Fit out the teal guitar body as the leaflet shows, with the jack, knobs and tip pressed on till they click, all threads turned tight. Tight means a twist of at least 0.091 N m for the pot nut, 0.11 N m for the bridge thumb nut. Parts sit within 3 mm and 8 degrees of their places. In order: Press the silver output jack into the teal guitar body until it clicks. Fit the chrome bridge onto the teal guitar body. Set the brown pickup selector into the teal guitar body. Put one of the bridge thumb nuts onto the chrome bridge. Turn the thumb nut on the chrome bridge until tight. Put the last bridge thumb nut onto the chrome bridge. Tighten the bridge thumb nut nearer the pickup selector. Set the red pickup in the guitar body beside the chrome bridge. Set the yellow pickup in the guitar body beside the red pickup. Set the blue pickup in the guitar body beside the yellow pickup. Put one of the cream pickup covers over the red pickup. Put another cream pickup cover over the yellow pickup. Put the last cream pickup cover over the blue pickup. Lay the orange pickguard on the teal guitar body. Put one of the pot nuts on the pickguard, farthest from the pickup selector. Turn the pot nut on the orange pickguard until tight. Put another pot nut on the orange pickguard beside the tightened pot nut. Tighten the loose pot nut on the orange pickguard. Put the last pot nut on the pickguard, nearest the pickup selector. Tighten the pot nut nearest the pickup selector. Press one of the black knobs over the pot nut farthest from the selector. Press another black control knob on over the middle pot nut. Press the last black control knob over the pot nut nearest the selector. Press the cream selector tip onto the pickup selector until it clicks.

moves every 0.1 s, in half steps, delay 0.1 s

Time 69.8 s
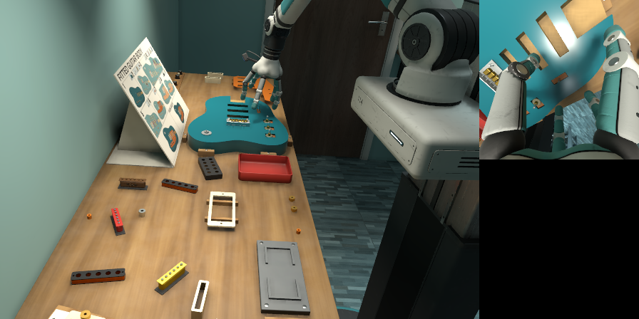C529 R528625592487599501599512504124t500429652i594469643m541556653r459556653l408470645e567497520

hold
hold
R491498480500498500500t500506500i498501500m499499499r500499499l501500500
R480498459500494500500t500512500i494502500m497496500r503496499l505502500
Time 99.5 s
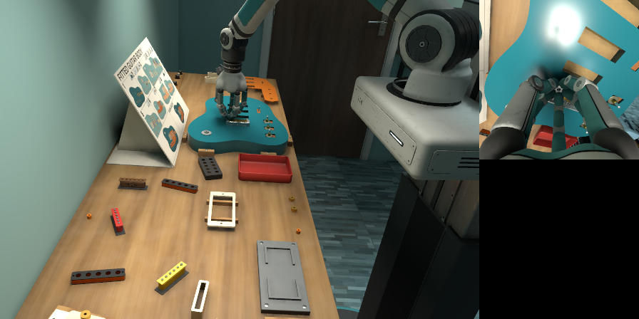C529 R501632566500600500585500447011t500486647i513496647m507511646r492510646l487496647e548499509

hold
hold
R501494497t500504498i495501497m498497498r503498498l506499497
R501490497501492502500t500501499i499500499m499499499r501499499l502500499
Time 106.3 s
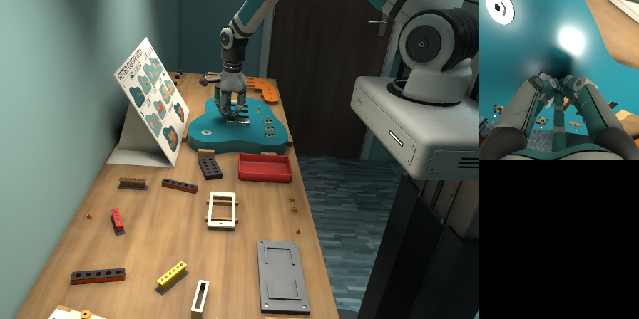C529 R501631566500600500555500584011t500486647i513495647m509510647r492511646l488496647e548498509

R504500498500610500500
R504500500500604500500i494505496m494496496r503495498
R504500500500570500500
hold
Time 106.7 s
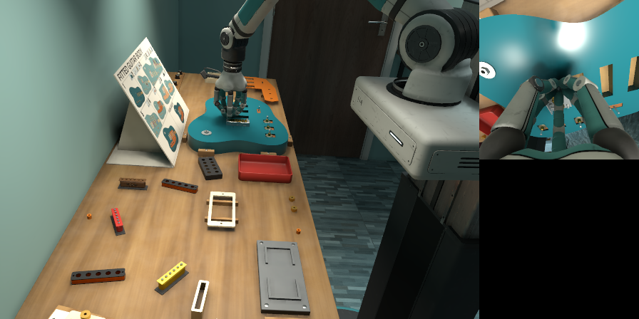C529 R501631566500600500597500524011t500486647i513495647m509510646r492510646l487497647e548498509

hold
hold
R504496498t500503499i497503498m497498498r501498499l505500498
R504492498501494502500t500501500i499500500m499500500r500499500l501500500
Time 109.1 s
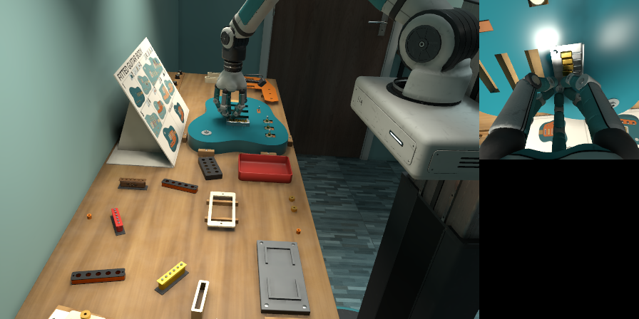C529 R501631566500600500425500434019t500483647i517495647m510514646r490513646l484494647e548498508

R502496499500392500500
R504498498500392500500
R504500498500392500500
R501500497500392500500
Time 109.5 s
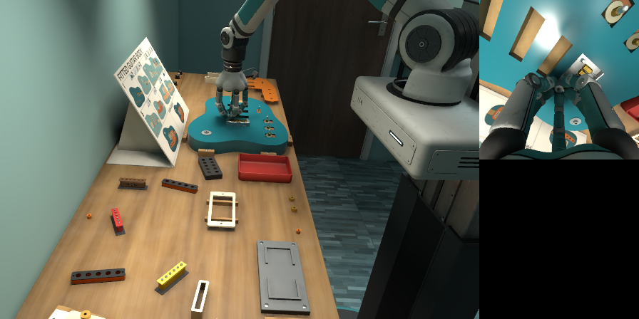C529 R501631566500600500495500400019t500483647i517495647m510514646r490513646l484494647e548498509

R502500499500396500500
R502500499501428502500
R504500498501470502500
Rr500501500
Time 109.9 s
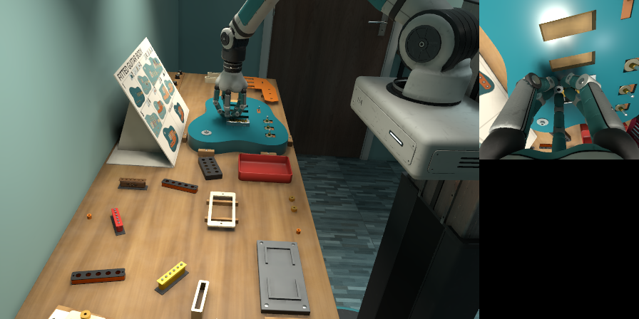C529 R501631566500600500545500410019t500483647i517495647m510514646r490513646l484494647e548499509

hold
R502498499r499502501
Rm501500501
R501500497
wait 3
Rt500503500i497501500m498498500r501498500l503502500
Rt500505500i495502500m497496500r503496500l505502500
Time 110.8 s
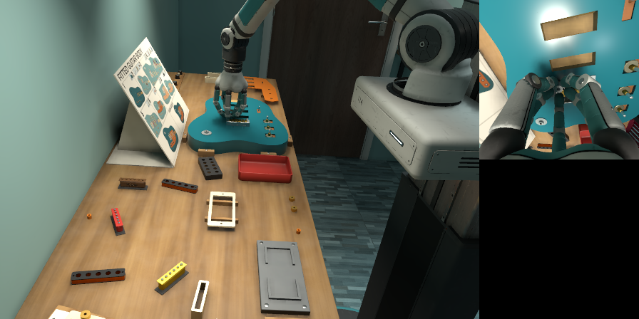C529 R501631566500600500545500411018t500483647i516495647m510513647r490514647l484494647e548498509

R502502499t500505500i494502500l506502500
Rt500500499i494502499m497496500r503496500l501500499
Rt500502499i497501498m498498499r501498499l504501498
Rt500508496i490503494m494492494r505492494l511504493
Rt500513493i485505489m491487490r509487490l518506489
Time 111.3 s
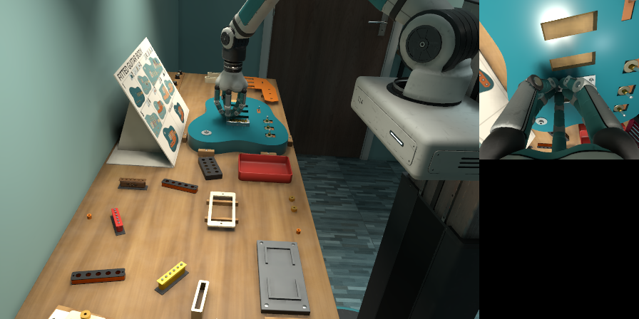C529 R501631566500600500545500411013t500485647i513496648m508511647r492511647l486495648e548498509

Rt500514492i482506488m489485488r511485488l521507487
Rm490485489
R501502497t500512493i484505490
Rt500511494m491486490r507486491l519506488
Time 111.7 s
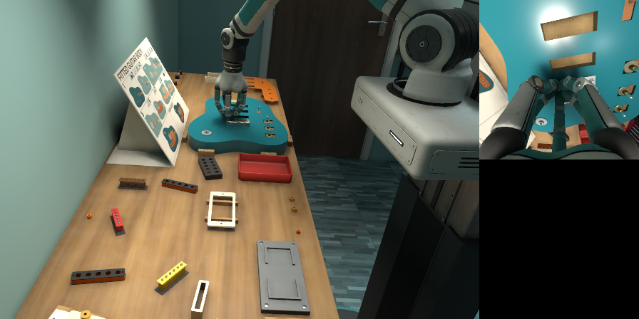C529 R501631566499600500545501411005t500490645i509498645m505508645r495510644l489497646e548498509

Rt500507496i487503492m493490493r506489493l513504492
R502508499499516498500t500508496m493489492r507488492l515504491
R502508499499556498500t500509495i485504491m492488491r508487491l516505490
R504510498500590500500
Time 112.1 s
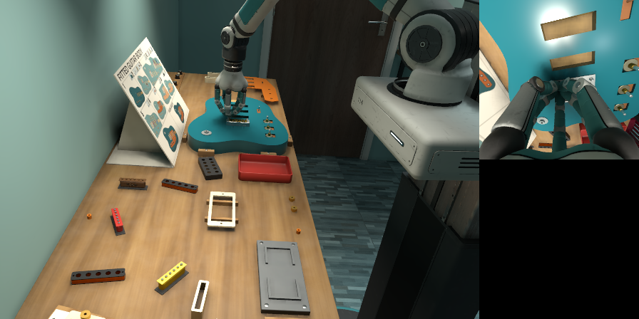C529 R501631566500600500536500407004t500491645i509498645m505508645r495510644l491498645e548498509

R504510498500606500500i485504490
R504510498500610500500t500498502i503499502m502503502r496502502l498498501
R504510498500610500500t500501502
R504510498500608500500
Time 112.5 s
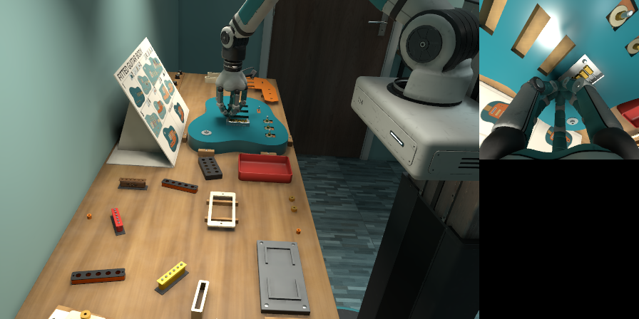C529 R501630566500600501472500404005t500490645i509497645m506508645r495510645l490498645e548498508

R501510497498608501500t500502498i496501497m497498498r501496498l504499498
R501510497498610501500t500504497i491503495m494496497r504493496l508501496
R501510497500610500500t500505496m492497497r505493496l509502496
R502510499500608500500t500505497l508501497
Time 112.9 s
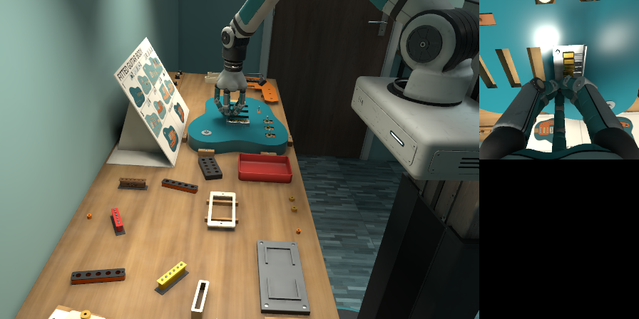C529 R501630566499600500408500461007t500489646i511495646m509507645r494511645l489498646e548498508

R502510499500608500500m493496498
R502510499500610500500t500505498i491504495m493496497r502494497l508501496
R502512499498610501500t500506497i489505494m492495496r502493496l509501495
R504512498498608501500t500507496i488506493m492494495r503492495l510501494
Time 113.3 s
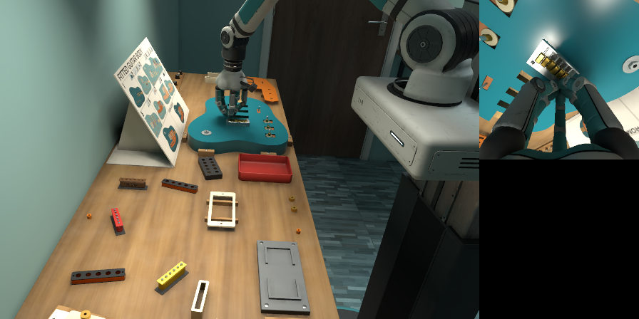C529 R501630566500600501404499529005t500490646i511495646m508506645r496510645l490499645e548498508

R504512498497608499500r503491495l511501494
R503512496499610498500t500507496i487506492m491493494r504490495l512501494
R503512496500586500500t500508496i486506492m491492493r505490494l513502493
R503512496500544500500t500508495i485507491m490491492r505489493l514502492
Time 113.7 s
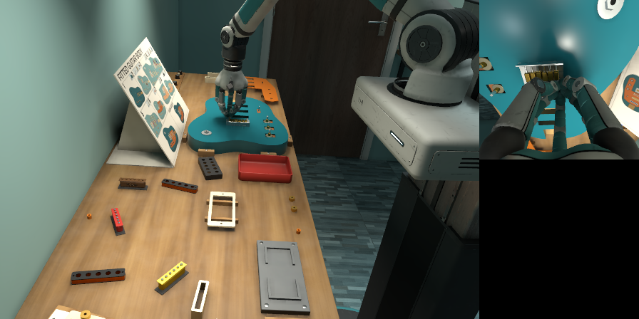C529 R501630566500600500453500588004t500491645i510495646m508506645r496510645l491499645e548498509

Rt500509495i484507490m489490491r506488492l515502491
Rt500500501i498502500m499504501r498499502l499497501
Rt500502501i497503500r499497502
R500500500500500500500t500502501i496503500
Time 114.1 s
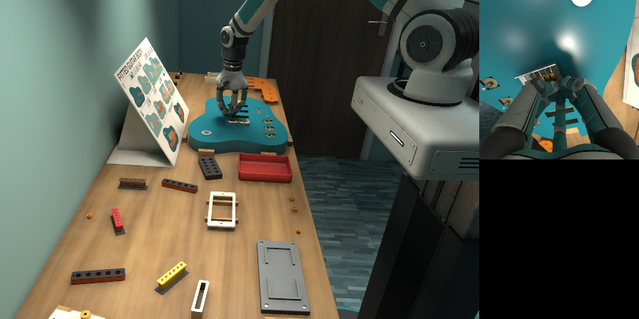C529 R501630566500600500470500595005t500492645i511496647m508508646r495511646l490499646e548498508

R500500500t500503501i499500499r502493500
Rt500504500r504492501
Rt500505497i490502495m496494497r505491494l508501496
Rt500506496i487503495m494492496r506490492l511502495
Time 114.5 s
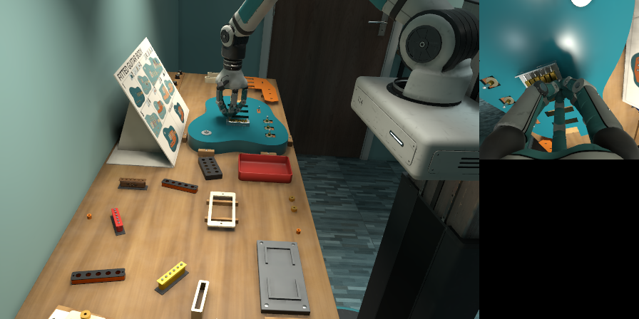C529 R501630566500600500470500595006t500492648i512497648m508511647r494509650l488498647e548498508

Ri488503495r505492491
Rt500507496i488503494m495493496r506491493l510502495
R502498499i487503492m494492494r506490492l511502493
Rt500508495i487504492m494491494r508489492l512503493
Rt500509494i486505491m494490493r509488491l512503492
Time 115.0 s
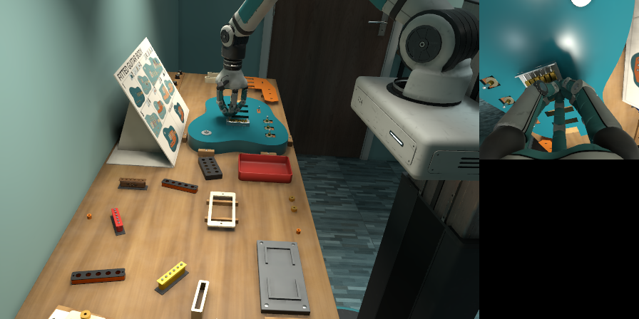C529 R501630566500600500470500595002t500492647i510497647m507508646r496507647l490497646e549498508

Ri485505490m493490492r509488490l513504491
Rt500510494i484506490m493489492r509487490l514504491
Rt500508494i487505491m495491493r507489491l511503492
Rt500498497i498502496m501499497r500498496l501500497
Rt500487499i510498499m507507500r492508499l489497500
Rt500484501i514497501m509510502r490512501l486496502
Ri512498501l488497502
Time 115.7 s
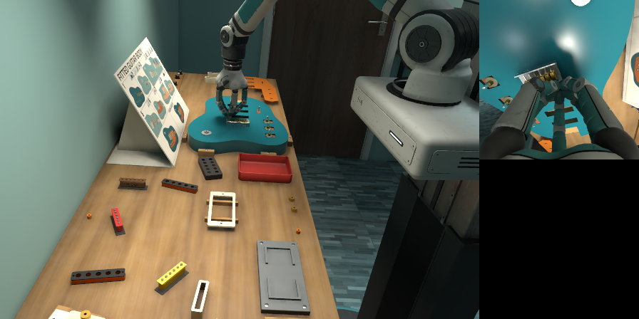C529 R501630566500600500470500595008t500488645i512497646m509510644r494508645l487496645e548498508

Ri507498501m504505501l494498501
Rt500499500i502499500m501502500
Ri500499500m499501500r500501500
R502492495l501500500
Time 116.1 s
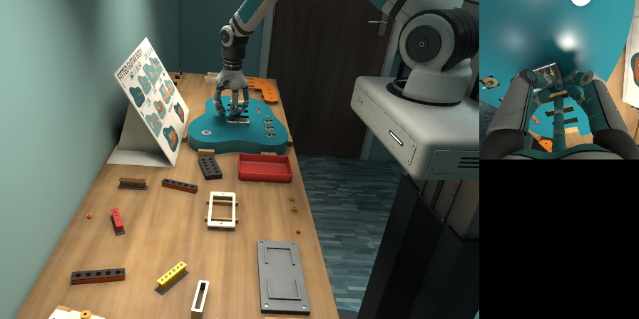C529 R501630566500600500470500595032t500476646i523494647m515518646r486519647l476493647e549498508

R501480490
R498470467500498500500i499499500m499500500
R493466429500496500500
R487470393500492500500m499500500l501500500
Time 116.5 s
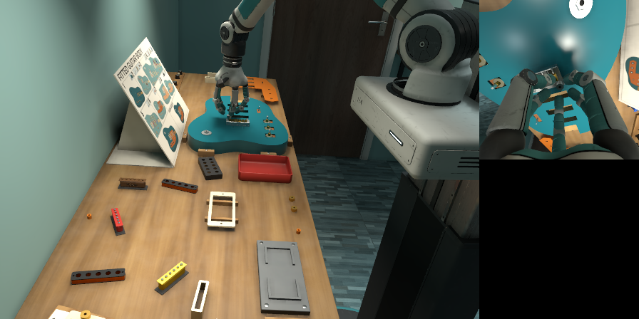C529 R500625559500600500469500595031t500476646i523493647m514519646r486519647l477493647e549491504

R485480376500490500500
R484492370500488500500
R481498369500488500500
R481498369498486501500
